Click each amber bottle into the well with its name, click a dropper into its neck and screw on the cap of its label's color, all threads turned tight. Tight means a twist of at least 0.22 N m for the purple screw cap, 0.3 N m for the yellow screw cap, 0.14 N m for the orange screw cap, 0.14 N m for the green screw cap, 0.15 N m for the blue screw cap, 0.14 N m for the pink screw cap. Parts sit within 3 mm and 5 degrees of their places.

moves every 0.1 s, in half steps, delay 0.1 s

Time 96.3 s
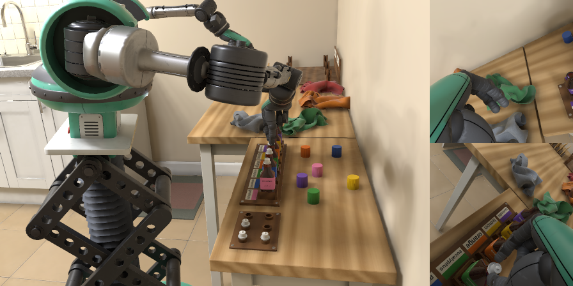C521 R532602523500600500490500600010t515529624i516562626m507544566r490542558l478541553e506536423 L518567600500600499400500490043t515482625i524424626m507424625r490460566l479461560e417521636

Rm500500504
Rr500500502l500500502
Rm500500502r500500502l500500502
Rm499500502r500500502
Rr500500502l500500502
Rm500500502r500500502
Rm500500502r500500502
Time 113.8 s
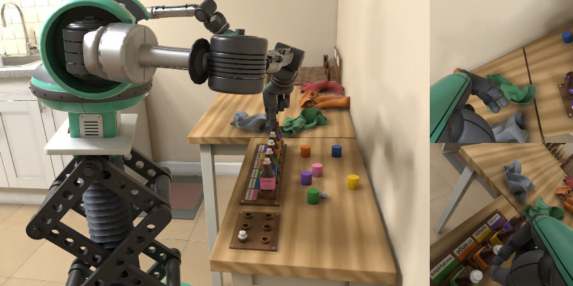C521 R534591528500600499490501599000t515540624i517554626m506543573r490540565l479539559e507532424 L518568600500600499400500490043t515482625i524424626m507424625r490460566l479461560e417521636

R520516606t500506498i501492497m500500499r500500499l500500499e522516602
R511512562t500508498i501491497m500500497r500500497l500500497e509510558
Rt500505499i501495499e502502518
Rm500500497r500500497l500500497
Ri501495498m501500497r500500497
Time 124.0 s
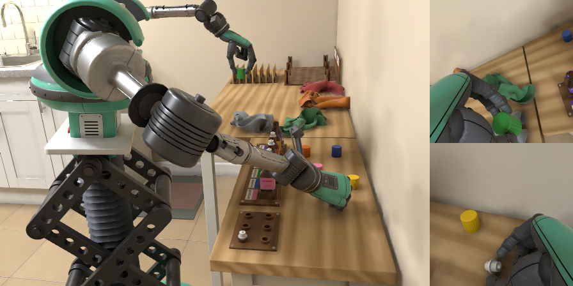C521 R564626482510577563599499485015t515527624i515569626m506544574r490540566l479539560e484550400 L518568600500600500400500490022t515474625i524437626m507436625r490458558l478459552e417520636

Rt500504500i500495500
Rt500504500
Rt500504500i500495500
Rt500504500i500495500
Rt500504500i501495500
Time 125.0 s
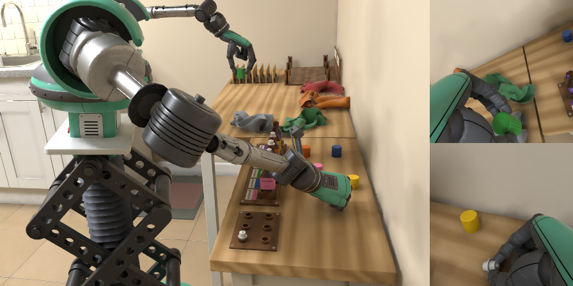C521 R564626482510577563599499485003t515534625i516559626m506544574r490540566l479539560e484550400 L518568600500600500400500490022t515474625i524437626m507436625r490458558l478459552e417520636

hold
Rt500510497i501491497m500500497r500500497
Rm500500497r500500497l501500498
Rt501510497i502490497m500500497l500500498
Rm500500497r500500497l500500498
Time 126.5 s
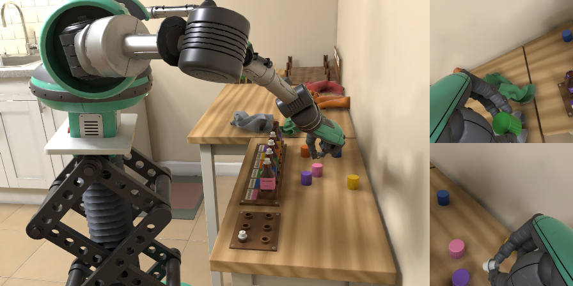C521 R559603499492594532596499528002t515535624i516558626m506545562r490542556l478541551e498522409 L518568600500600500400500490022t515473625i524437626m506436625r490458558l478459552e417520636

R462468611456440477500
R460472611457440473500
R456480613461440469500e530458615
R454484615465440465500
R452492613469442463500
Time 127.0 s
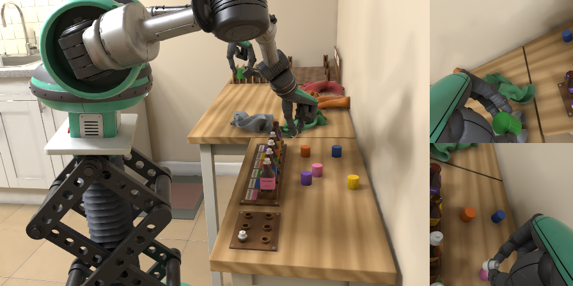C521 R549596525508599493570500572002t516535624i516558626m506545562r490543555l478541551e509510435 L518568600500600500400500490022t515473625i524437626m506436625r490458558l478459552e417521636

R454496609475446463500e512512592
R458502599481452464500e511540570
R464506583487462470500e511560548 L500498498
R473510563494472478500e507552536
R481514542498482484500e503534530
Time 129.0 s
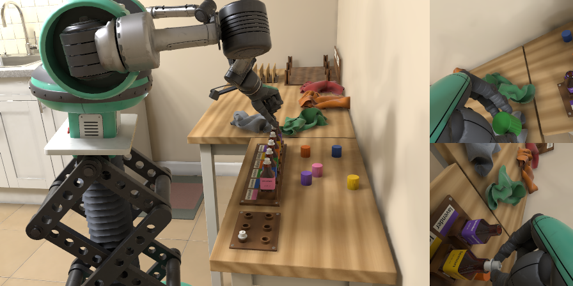C521 R539600554547587487528499596002t513535624i516559626m506545562r490543555l478541551e513522460 L518568600500600500400500490022t515473625i524437626m506436625r490458558l478459552e417521636

Rt503497501i500501500
Rt503497500i500502500
Rt503494500i500505500m500500502r500499501l500499501
Rt501495500r500499502l501498503
Rt500497500m500499507r500498506l501498505
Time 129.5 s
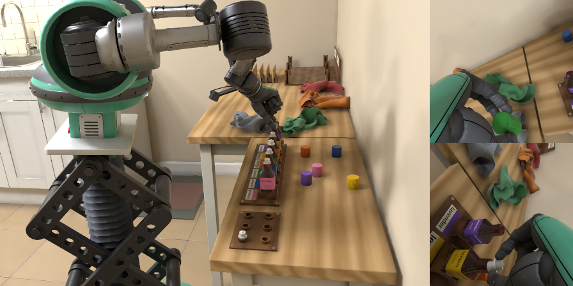C521 R539601554547587487528500596010t515530624i516564626m506545563r490543556l478541551e513523460 L518568600500600500400500490022t515473625i524437626m506436625r490458558l478459552e417521636

Rm500497506r500499504
R500500500500500502500i499499500m500499507r500497504
R502498500502500512500m500500505r500498504l500500502 Li498506498m501503499
R504498498507500524500
R506496498511500534500m500500502l500500502
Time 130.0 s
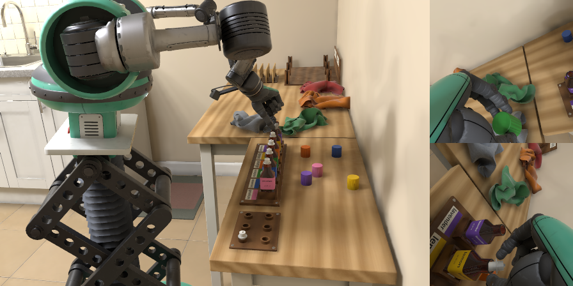C521 R539602554542590487528500596011t515528624i515565626m506543572r490539563l479539557e513523460 L518568600500600499400500490022t515473625i524437626m506436625r490458558l478459552e417521636

R506498498511500536500m500500502r500501502l500500502
R506498498511500538500
R508498498511500536500
R508498498513500536500
R506498498511500532500l501500501
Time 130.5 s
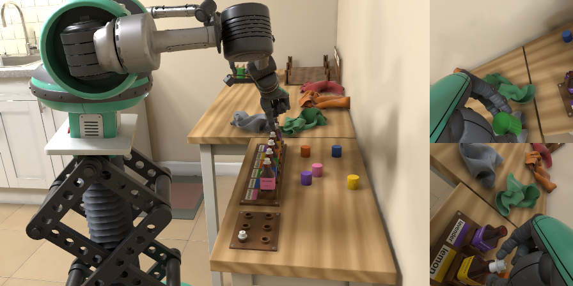C521 R539602554513599496528500596011t515528624i515565626m507543574r490540566l478539559e513523455 L518568600500600500400500490022t515474625i523437626m507436625r490458558l478459552e417521636

R502500498506500522500e500516494
R500500500
hold
hold
hold
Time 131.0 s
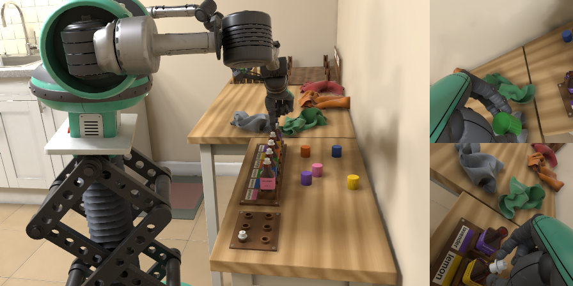C521 R539602554500600500528500596011t515528624i515565626m507543574r490540566l479539560e513526453 L518568600500600500400500490022t515474625i523437626m507436625r490458558l478459552e417521636

R506500502490500508500t500497501i500503500
R510500506478500518500
R512500510473500525500t500498500
R512498510473500525500
R510500508473498525500
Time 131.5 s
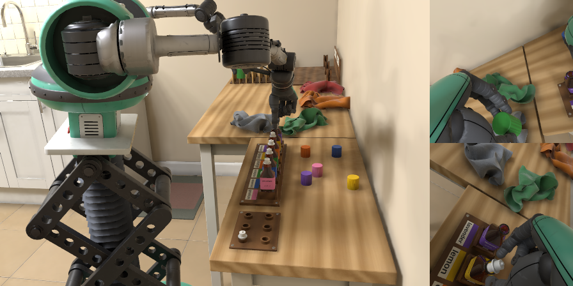C521 R540602554488598486527517595015t515526625i515568626m507543575r490540566l479539560e513528460 L518568600500600500400500490022t515474625i523437626m507436625r490458558l478459552e417521636

R508500508472498523500
R506500508474498523500e474528589
R504500506474498521500e464530591
R500502502482500514500
R500502500492500506500
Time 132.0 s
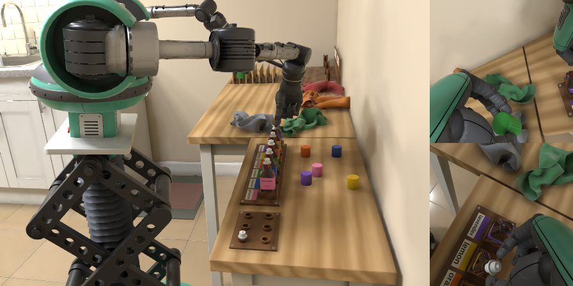C521 R541602555469588465520542589015t515526624i515568626m507543575r490540566l479539560e507534481 L518568600500600500400500490022t515474625i523437626m507436625r490458558l478459552e417520636

hold
hold
hold
R500498500
R500498500t500503500i500496500
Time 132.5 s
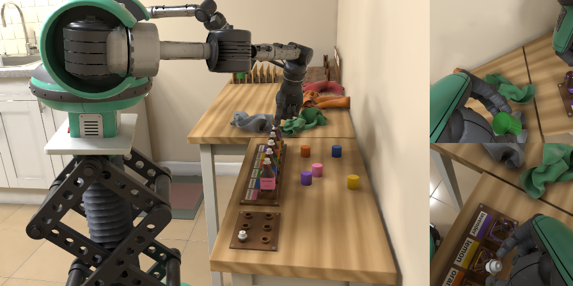C521 R541602555468587464519544588015t515526624i515568626m507543575r490540566l479539560e505535485 L518568600500600500400500490022t515474625i523437626m507436625r490458558l478459552e417520636

Rt500505500i500494500
hold
Rt500504500i501494500
Rt500503500i501494500
Rt500503500i501494500
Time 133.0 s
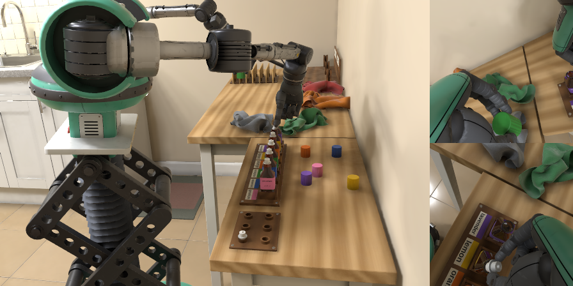C521 R541601555468588464519543588006t515531624i516561626m507543575r490540566l479539560e505535484 L518568600500600500400500490022t515474625i523437626m507436625r490458558l478459552e417520636

Rt500504500i500500499 Li500505499
Rt499500500i500496499
Rt500504499i501492498m500500498r500500499l500500499
Rt501506498i502489497m500500497r500500497l500500497
Rm500500497
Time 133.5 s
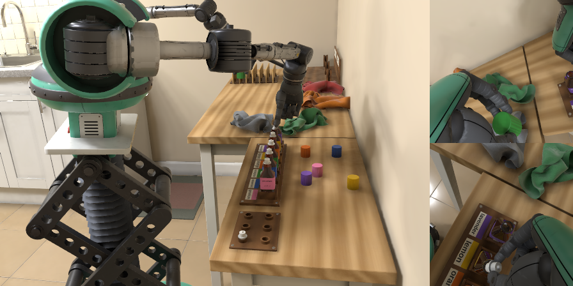C521 R541601555468588464519543588004t515533624i516559626m507543574r490540565l479539559e505535484 L518568600500600500400500490022t515473625i524437626m507436625r490458558l478459552e417520636

Rm500500497r500500497
Rt500506498m500500497r500500497l501500498
Rm500500497l501501498
Rm500500497r500500497l500501498
Rm500500497l500500498
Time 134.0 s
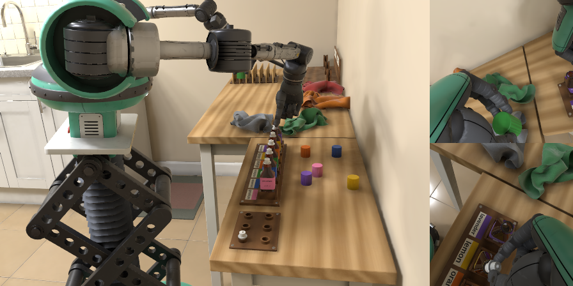C521 R541601555468588464519543588002t515534624i516558626m507544569r490540561l479540555e505535484 L518568600500600499400500490022t515473625i524437626m507436625r490458558l478459552e417520636

R500496498500500498500
R500492498502500496500m500500497r499501498l500501498e508504486 Lt502490497m499503499
R500488496506500490500e517504464
R498488496512500480500e525504433
R494488496515502470500e526502417
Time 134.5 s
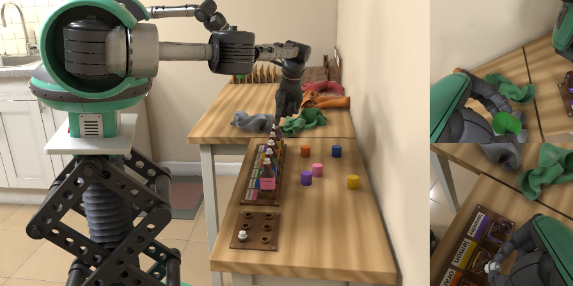C521 R542600555472590466521540589002t515533624i517557625m507544565r490541558l478541553e507536481 L518568600500600499400500490022t515473624i524437626m506435625r490458558l478459552e417520636

R492488496517502466500t501507499m500501499r500502499e522500420
R490490496517500466500
R488492494515500466500
R488494494515500466500
R488494494515500466500
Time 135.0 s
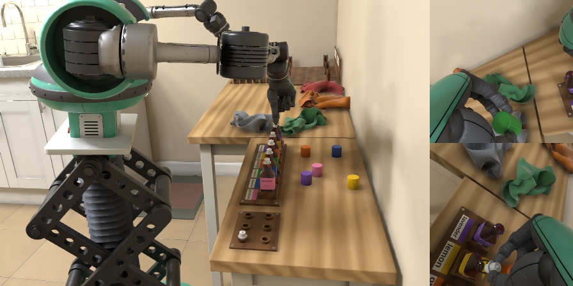C521 R541598554501598479531520593003t515533624i517557625m507545564r490542557l478541552e512535462 L518568600500600499400500490022t515473624i524437626m506435625r490458558l478459552e417521636

R486496494515500468500
R486496494515500468500
R488498496511500476500e501494476 Lt501491498i498506498
R494498498506500488500
hold
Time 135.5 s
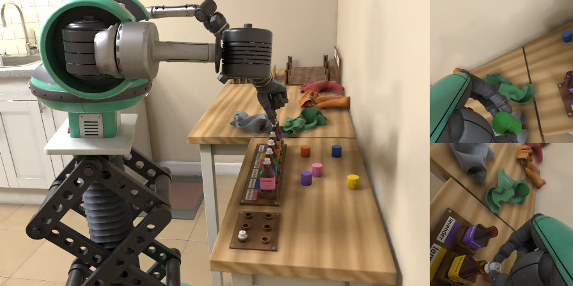C521 R539597554526596491534500594003t515533624i517557625m507545564r490542557l478541552e513533453 L518568600500600499400500490022t515473624i524437626m506435625r490458558l478459552e417521636

Rt502507498i500493498
hold
hold
R500502502
R500506504 Lt500492498
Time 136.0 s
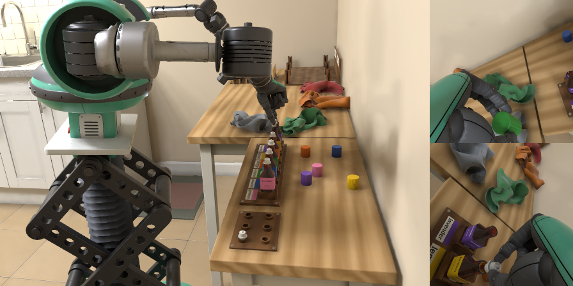C521 R539597554526596491534500594003t516534624i516558626m507545564r490542557l478541552e513532452 L518568600500600500400500490022t515473624i523436626m506435625r490458558l478459552e417521636

R500510504
R500512500
R500510498
R500510498
R500506500
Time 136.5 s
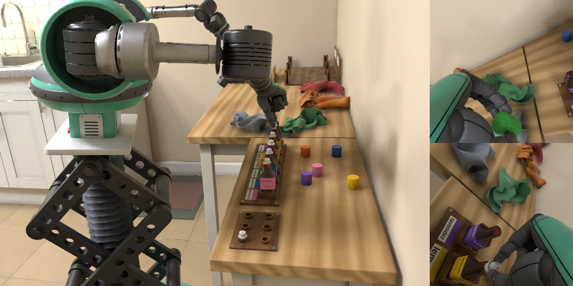C521 R539600554526596491534500594003t516534624i516558626m507545564r490542557l478541552e513533453 L518568600500600500400500490022t515473624i523437626m506435625r490458558l478459552e417521636

R500504500
R500502500
hold
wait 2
R498504500
R498510500
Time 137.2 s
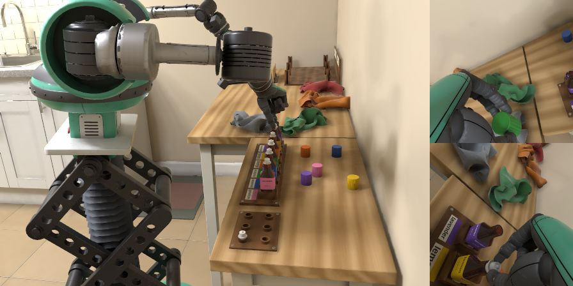C521 R539601554526596491534500594003t516534624i516558626m507545564r490542557l478541552e513534453 L518568600500600500400500490022t515473624i523437626m506435625r490458558l478459552e417521636

R502512500504500510500
R504508498508500520500
R506510498509500526500
R504512498509500524500
R504514498506500520500
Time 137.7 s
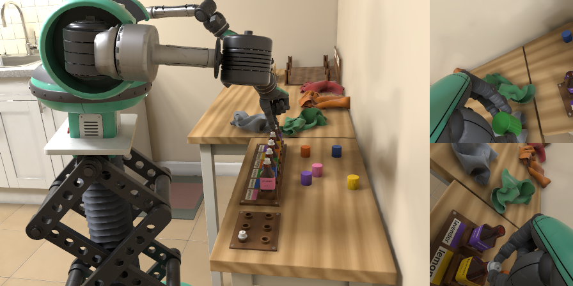C521 R539602554516599495534500594003t516533624i516557626m507545564r490542557l478541552e512536452 L518568599500600500400500490022t515473624i523437626m506435625r490458558l478459552e417521636

R502516498504500514500
R500516498502500508500
hold
R500510500
R498504500498500502500
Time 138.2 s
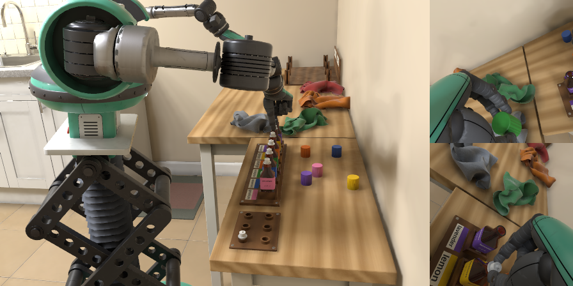C521 R539603554506600499534499594003t516533624i516557625m507545564r490542557l478541552e512537451 L517568599500600500400500490022t515473624i523437626m506435625r490458558l478459552e417521636

R498498500
R498494500
hold
R498494500t500507498i501494499m500500501
hold
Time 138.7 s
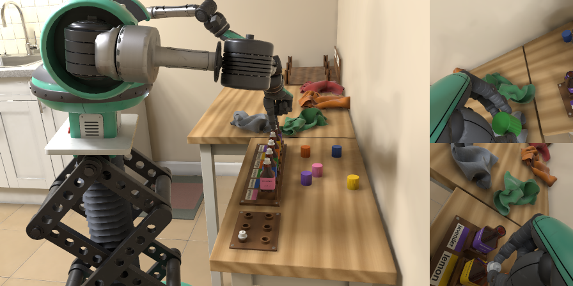C521 R539602554505600498534500594003t516533624i516557626m507545564r490542557l478541552e512537451 L518568600500600499400500490022t515473624i523437626m506435625r490458558l478459552e417521636

Rt500508498i501493498
R500496500t500509497i501491497
Rt500504499i500496499
Rt500499500i500501500
hold
Rt500498500i500502500
Rt500498500i500503500
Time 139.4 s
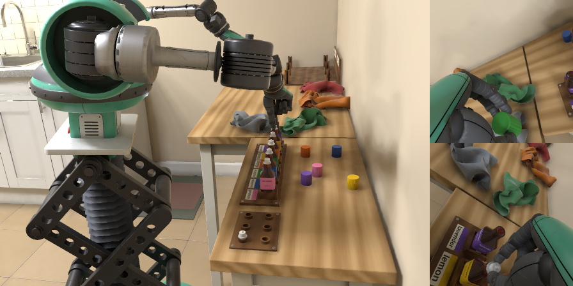C521 R539602554505600498534500594005t515532624i516558626m507545565r490542557l478541552e512537451 L518568600500600500400500490022t515473624i523437626m506435625r490458558l478459552e417521636

Rt500497500
Rt500496500i499507500m500499503r500500502l500499502
Rt500498500i499505499m500498504r500500504l501498503 Lt500492499
Rm500500503r500499504l501497503
Rt500501500m500500502l500499504
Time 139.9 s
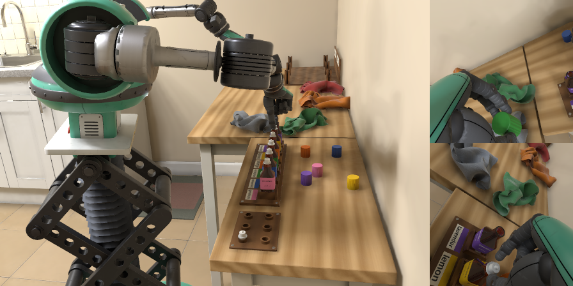C521 R539601554505600498534500594011t515528624i515564626m507544567r490542559l478540554e512537451 L518568600500600500400500490022t515473624i523437626m506435625r490458558l478459552e417521636

Rm500500502r500498504
Rm499500502l500501503
Rm499500502r500499503l501500502
Rm500500502r500500502
Ri500499500m500500502
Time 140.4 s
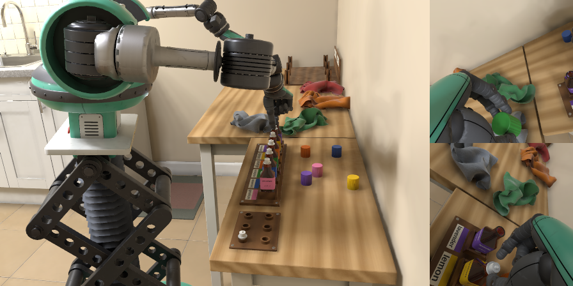C521 R539602554505600498534500594011t515529624i515566625m506543571r490540565l479539559e512537451 L518568600500600500400500490022t514474625i523437626m506435625r490458558l478459552e417521636

R500498500t500498500i500501500m500500502r500500501
R498482500m500500502
R496468494m500500502e502478490
R489464468e499474464
R483472436500502500500e495478434
R472482407e486484404
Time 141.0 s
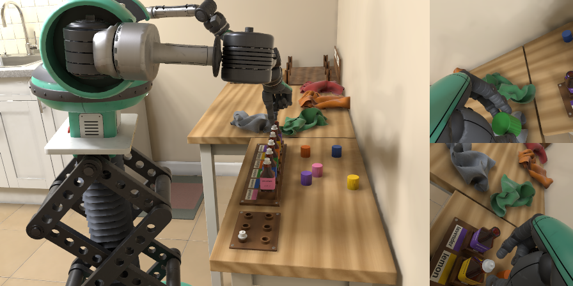C521 R538596550505600498534500594013t515527624i515567625m506543574r490540566l479539559e512534448 L518568600500600499400500490022t514474625i523437626m506435625r490458558l478459552e417520636

R468490389500502502500e476490388
R465494379500502502500e463490381
R463498375e451490381
R461500373498502504500e440490383
R461504373498502504500e428492387
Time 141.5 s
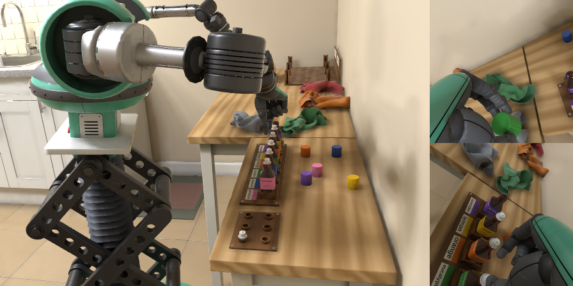C521 R530594522505600499536499593013t515527624i515567625m506543574r490540566l479539559e505531421 L518568600500600499400500490022t514474625i523437626m506435625r490458558l478459552e417520636

R461508375500502504500e416494392
R463508375500502502500e404496400
R463510375500504502500e392496408
R463514375
R463518375498502504500
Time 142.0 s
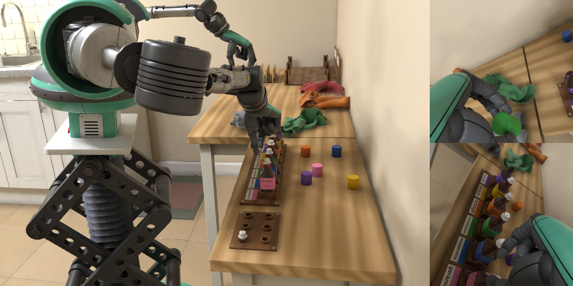C521 R520596491504600500538499592013t515527624i515567625m506543574r490540566l479539559e483529394 L518568600500600499400500490022t514474625i523437626m506435625r490458558l478459552e417521636

R463522375498502504500
R463526375
R463532377500502502500
R466540385500502502500 Lt502491498i500505499
R470548393498502502500
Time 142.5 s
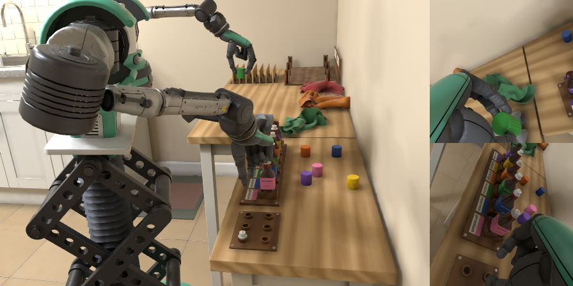C521 R511602461502600500540499592013t515527624i515567625m506543574r490540566l479539559e450528381 L518568600500600499400500490022t514474625i523437626m506435625r490458558l478459552e417520636

R476552412498502502500e442498497
R483554436e468502501
R491548462500502502500
R494540480
R498522492
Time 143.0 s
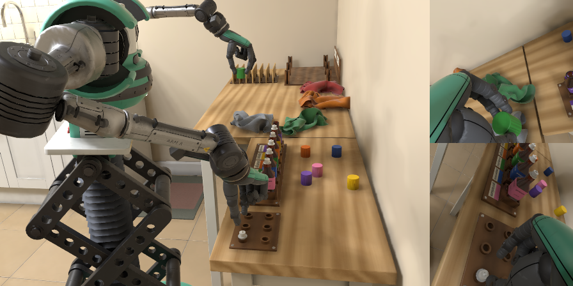C521 R506615444501600500541499591013t515527624i515567625m506543574r490540566l479539559e437527380 L518568600500600500400500490022t515473625i524437626m506435625r490458558l478459552e417521636

hold
R500500500
hold
hold
R502514500
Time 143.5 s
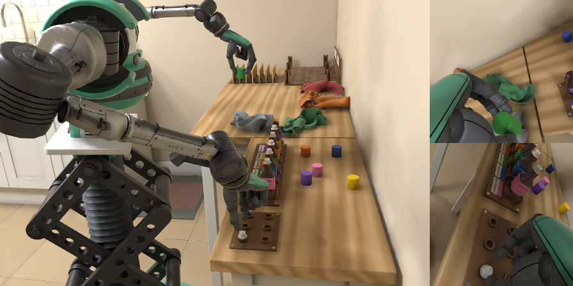C521 R506617444500600500541500591013t515527624i515567625m506543574r490540566l479539559e438527380 L518568600500600500400500490022t515473625i524437626m506435625r490458558l478459552e417521636

R502530500
R502536500
R500530500
hold
R498506500
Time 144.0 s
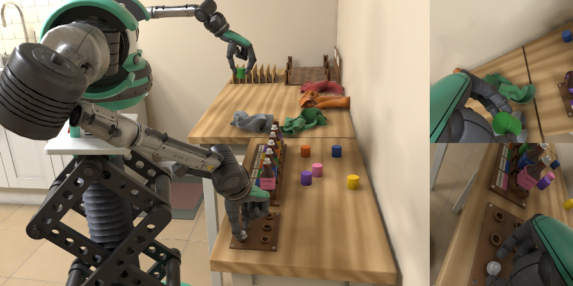C521 R506623444500600500541500591013t515527624i515567625m506543574r490540566l479539559e442528380 L518568600500600500400500490022t515473625i524437626m506435625r490458558l478459552e417521636

hold
Rt500506500i500495500
hold
Ri500495500
Rt500505500i501495500
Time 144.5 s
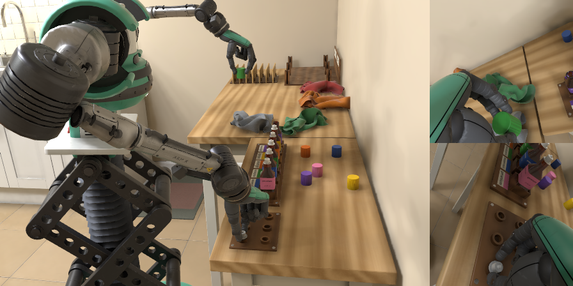C521 R506624444500600500541500591007t515532624i515563625m506543574r490540566l479539559e442528380 L518568600500600500400500490022t515473625i524437626m506435625r490458558l478459552e417521636

Rt500504500i501495500
Rt500504500i501495500
Rt500503499i500496499
Rt501507497i501493497m500500497r500500498l500501498
Rr500500497l501500497
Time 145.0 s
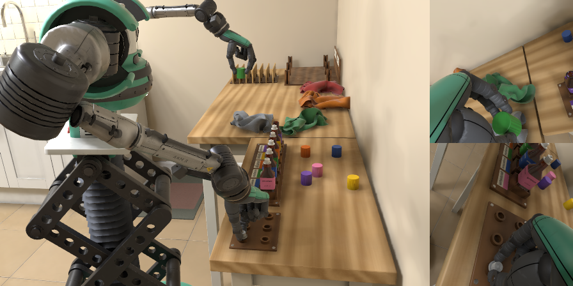C521 R506624444500600500541500591002t515534625i516559626m506543574r490540566l479539559e442528380 L518568600500600500400500490022t515473625i524437626m506435625r490458558l478459552e417521636

Rt501509498i501492498m500500497
Rm500500497r500500497l501500497 Li498506498
Rm500500497r500500497
Rm500500497l500500498
R502496500m500500497r500500497l500501498
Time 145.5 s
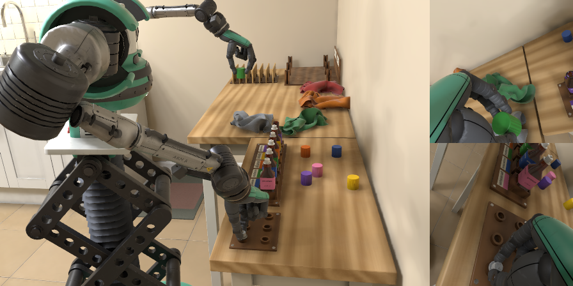C521 R506624444500600500541500591001t515535625i516559626m507544569r490540561l479539555e442528380 L518568600500600500400500490022t515473625i523437626m506435625r490458558l478459552e417521636

R502482500
R502462502m500500497r500501498
R502440514
R507424532m500501498l500501499
R515420562r499501499
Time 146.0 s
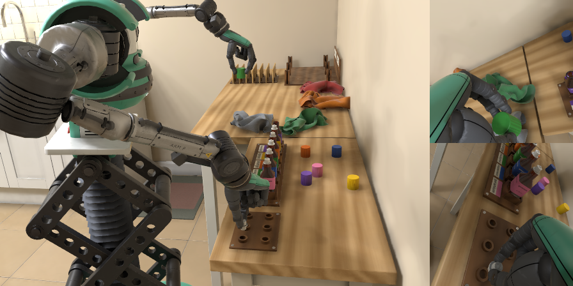C521 R507615445501600500541500591001t515535625i516559626m507544565r491541558l479540553e439527380 L518568600500600500400500490022t515473625i523437626m506435625r490458558l478459552e417521636

R526424587
R532436609
R534448619
R535458623
R535464625e635500543
